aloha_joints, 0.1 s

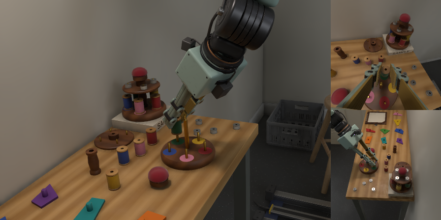R joints 27 61 86 -62 47 -48, 742 -612 96, -22 -61 -76, -94 33 0, 27. Torso joints 160. Camera 1490 -179 487, -78 -48 -39, -49 87 -9
[0.476, 1.065, 1.499, -1.080, 0.819, -0.840, 0.16, 0.160]

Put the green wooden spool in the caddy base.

[0.476, 1.071, 1.499, -1.086, 0.814, -0.834, 0.10, 0.160]
